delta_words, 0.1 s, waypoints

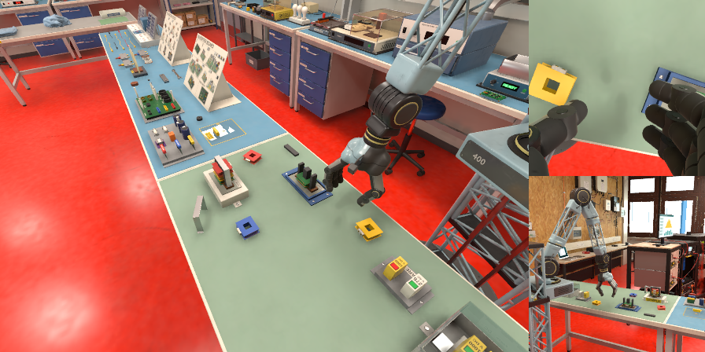R 230 553 526, -17 99 0, -71 -13 70, 67, tips 0 -47 176, 30 44 178, 0 44 178, -30 44 178. Base. Camera 653, -2 68 73, 100 3 0

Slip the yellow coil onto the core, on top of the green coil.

R right 12 down 6 near 18 tipaway 1 ccw 12 tipright 2 open 1t500500500i500500500m500501500r500500500 B500500500
